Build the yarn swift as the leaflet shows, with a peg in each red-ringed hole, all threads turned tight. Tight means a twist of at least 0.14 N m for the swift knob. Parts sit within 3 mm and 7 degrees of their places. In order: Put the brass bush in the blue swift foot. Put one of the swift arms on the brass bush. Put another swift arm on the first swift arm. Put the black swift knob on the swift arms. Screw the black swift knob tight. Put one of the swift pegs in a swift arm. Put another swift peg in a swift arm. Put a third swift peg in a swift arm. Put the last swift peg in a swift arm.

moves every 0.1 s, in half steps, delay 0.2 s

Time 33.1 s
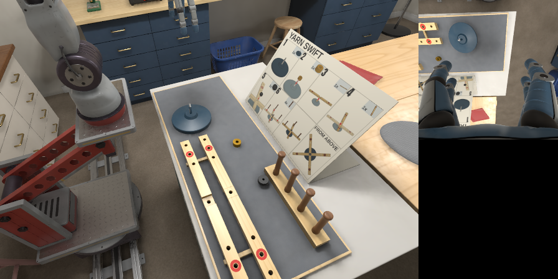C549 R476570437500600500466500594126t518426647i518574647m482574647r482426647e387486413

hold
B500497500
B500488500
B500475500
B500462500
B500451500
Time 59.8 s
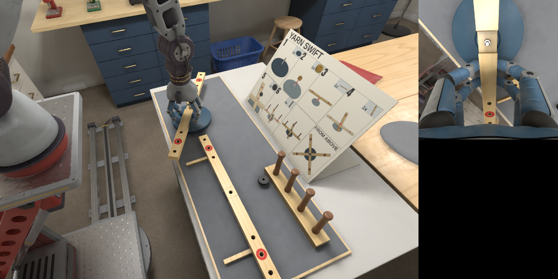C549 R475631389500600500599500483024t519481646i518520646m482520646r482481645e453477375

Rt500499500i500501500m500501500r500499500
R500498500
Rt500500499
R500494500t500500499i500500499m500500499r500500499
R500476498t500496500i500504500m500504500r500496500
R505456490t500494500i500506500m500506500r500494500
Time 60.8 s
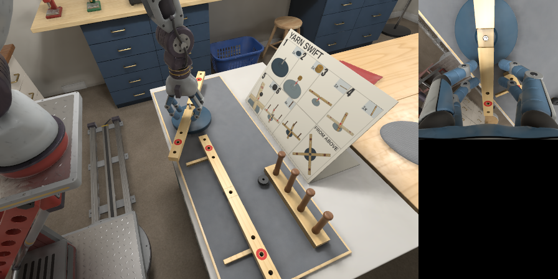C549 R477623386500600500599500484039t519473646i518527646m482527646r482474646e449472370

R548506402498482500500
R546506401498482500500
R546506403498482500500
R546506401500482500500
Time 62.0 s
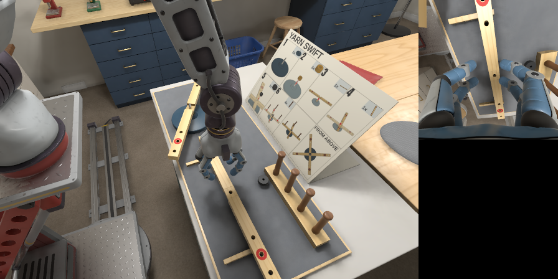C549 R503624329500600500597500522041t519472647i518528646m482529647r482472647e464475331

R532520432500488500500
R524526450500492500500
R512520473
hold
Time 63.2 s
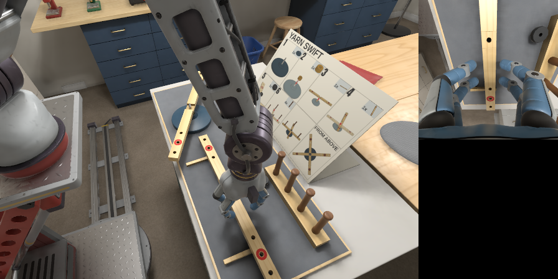C549 R513629308500600500594500534041t519472647i518528646m482528647r482472647e469483318

R504558502500498500500
R500548502
R500530500
R500512500
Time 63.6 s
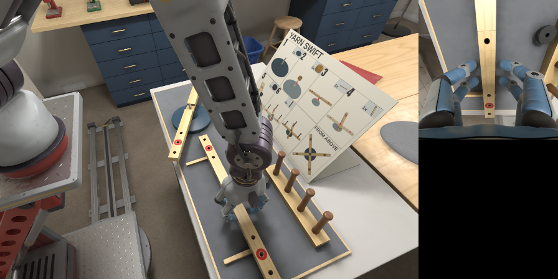C549 R513637309499600500594500535041t519472647i518528646m482528647r482472647e473489317

hold
hold
R500502500t500502500i500499501m500498500r500502500
Rt500505500i500496501m500494500r500505500
Rt500505500i500492500
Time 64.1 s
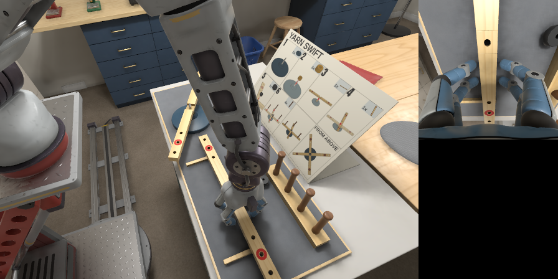C549 R513640309500600500594500535041t519472647i518528646m482528647r482472647e475491317

Rt500505500i500494500m500494500r500505500
Rt500505500i500494500m500494500r500505500
Rt500505500i500495500r500505500
Rt500511496i500483494m500484494r500516494
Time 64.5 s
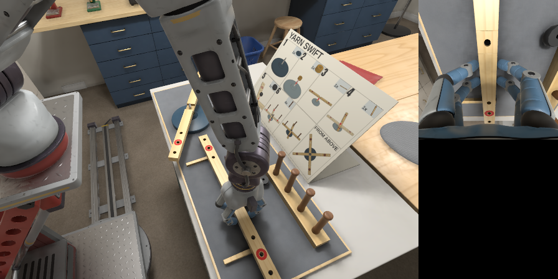C549 R513641309500600500594500535030t519477647i518523647m482523647r482477647e475492317

R500498500t500521490i500469485m500469485r500530486
R500482500t500523489i500467483m500467483r500532484
R500460500t500520491i500471486m500471486r500529487
R500436500r500528487
R500424504t500519492m500472487
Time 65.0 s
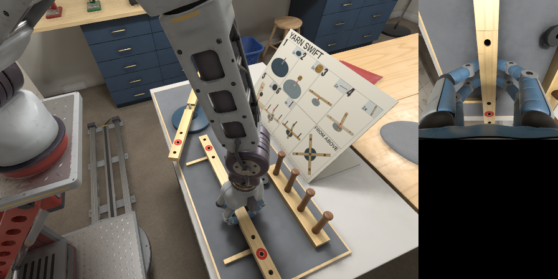C549 R513640309500600500594500535024t519480646i518520646m482520646r482480646e475491317

R496412520r500527488
R491414539
R480436569
R475466590
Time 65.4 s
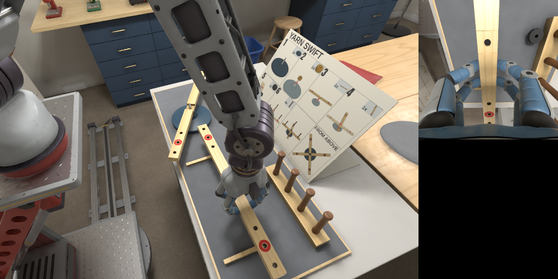C549 R513625310500600500594500535024t519480646i518520646m482520646r482480646e467480319

R474488602500492500500
R476494600500482500500
R476498596502472500500
R477500592502466502500
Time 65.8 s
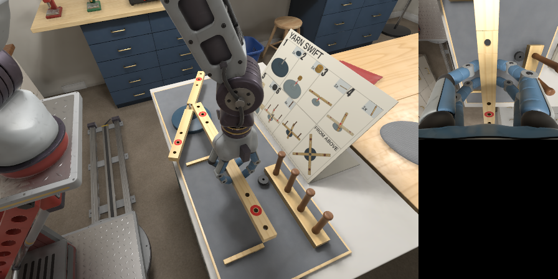C549 R509616326500600500593500537024t519480646i518520646m482520646r482480646e460472330

R477500590502462500500
R477500592500462500500
R475498590502462500500
R477498590502462502500
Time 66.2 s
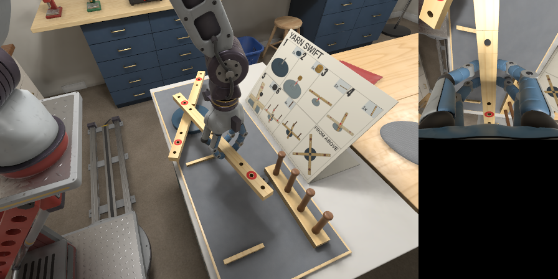C549 R505616346500600500583500556024t519480646i518520646m482520646r482480646e458471341

R477500590502462502500
R477500592500462500500
R477500590500462500500
R477498590502462500500
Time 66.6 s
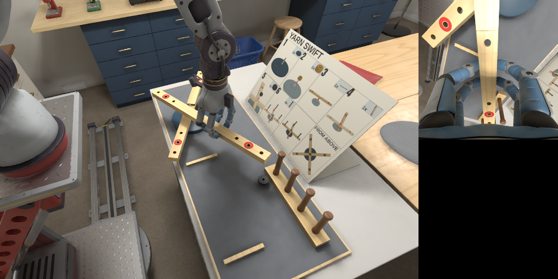C549 R500616364500600500565500576024t519480646i518520646m482520646r482480646e456471352

R477500590502462502500
R477500590502462502500
R479508587502464500500
R480516579502466500500
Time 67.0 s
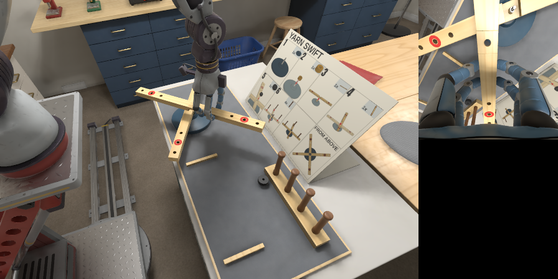C549 R495616382500600499542500591024t519480646i518520646m482520646r482480646e452471363

R483530557500474500500
R491538535500484500500
R497528516
R498512504502498502500
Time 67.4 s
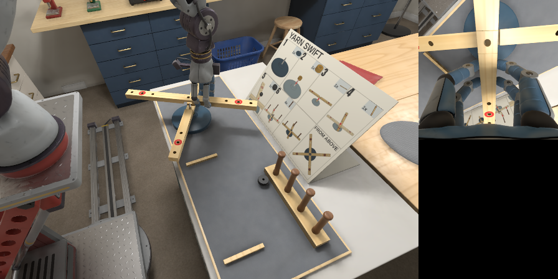C549 R491620398500600499520501598024t519480646i518520646m482520646r482480646e451475373

R500500500
hold
hold
hold
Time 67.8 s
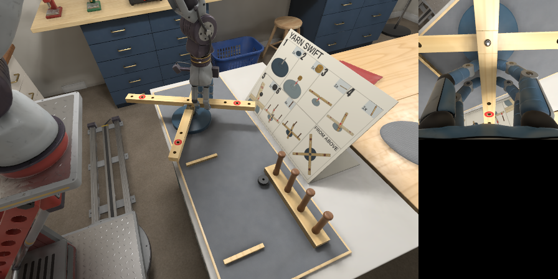C549 R491624400500600500517500599024t519480646i518520646m482520646r482480646e453478376

hold
R502502500500498500500
R504506500
R504510500
R502512500
R502514502
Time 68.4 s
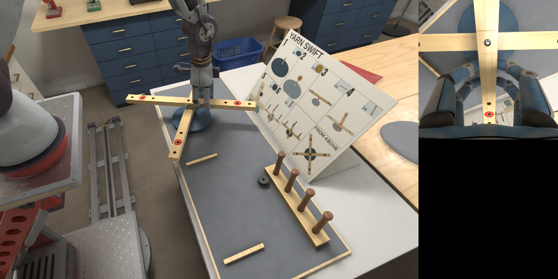C549 R491624400500600500516500599024t519480646i518520646m482520646r482480646e453478376

R500514500
R500512500
R498512500
R500512500
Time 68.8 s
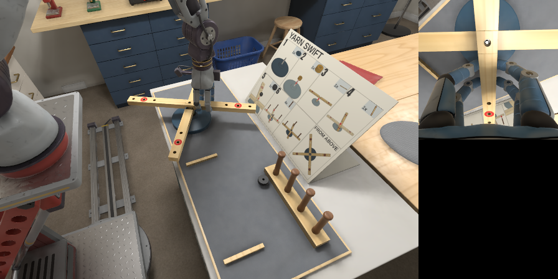C549 R492627400500600500516500599024t519480646i518520646m482520646r482480646e455480377

R500512498
R500514498t500520491i500471487m500471486r500529486
R500516498t500521491m500470486r500531485
Rt500522490i500469485m500470485r500531485
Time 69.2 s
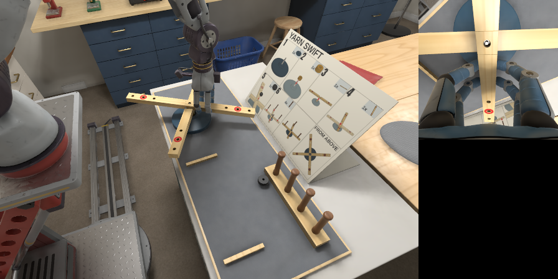C549 R492628400499600500517500599024t519480646i518520645m482520646r482480646e456481377

hold
hold
hold
Rt500517493i500476490m500476490r500524490
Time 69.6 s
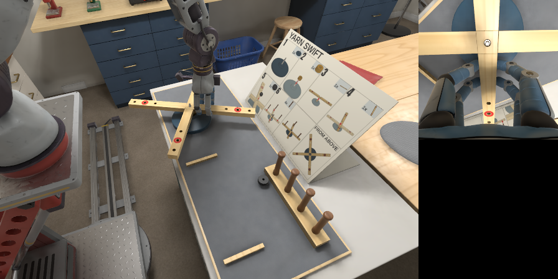C549 R492631400500600500516500599024t519480646i518520646m482520646r482480646e457483378

R500498502t500506498i500491497m500491497r500509497
Rt500499500i500500501m500500501r500500501
R500498500i500501500m500501500r500499500
hold
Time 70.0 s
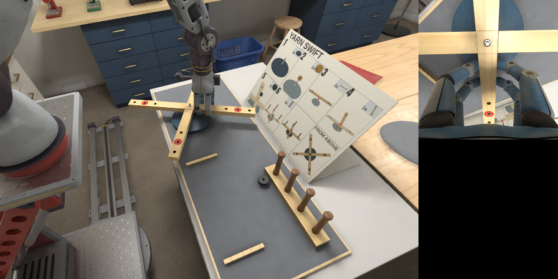C549 R492631400500600500516500599025t519480646i518520646m482520646r482479646e457483378

R500494498t500500499i500500499m500500499r500500499
R500476498t500497499i500502499m500502499r500498499
R505456490500498500500t500493500i500506500m500507500r500493500
R519452467500494500500i500507500m500507500
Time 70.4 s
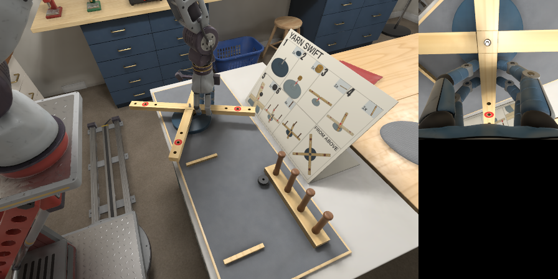C549 R492630400500600500516500599029t519478646i518522646m482522646r482478646e456482378

R533464440500488500500i500505501
R545484419500484500500r500498500
R548498408500482500500
R552508404500482500500
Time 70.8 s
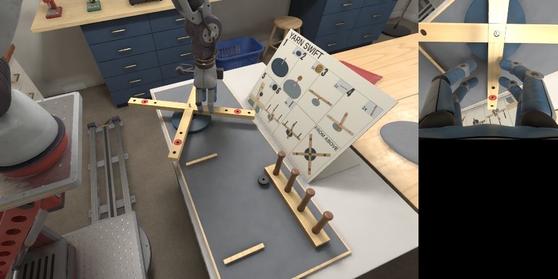C549 R495622394500600500512500599041t519471646i518528646m482528646r482472646e454477371

R552508402498482500500
R552510402498480500500
R552508402498480500500
R552508402500482500500
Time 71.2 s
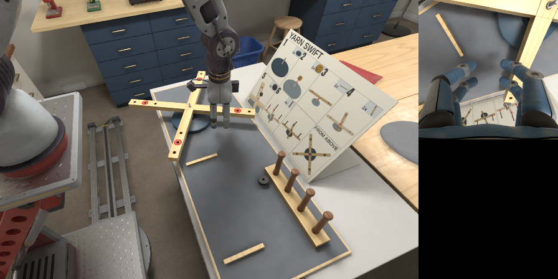C549 R505622375500600500500500600042t519471646i518529647m482529646r482471646e461477360

R552508404500482498500
R550510402500482500500
R552510404498482500500
R552510408498482500500
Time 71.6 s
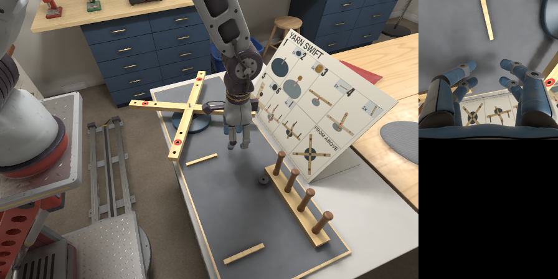C549 R515624355500600501486499599042t519471646i518529647m482529646r482471646e467480347

R545516417498484498500
R533526436500488498500
R522534456500492500500
R512526477
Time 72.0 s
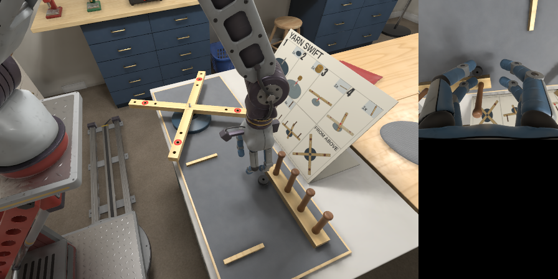C549 R525626336500600500474500597042t519471646i518529647m482529646r482471646e472485336

R505512492
hold
hold
hold
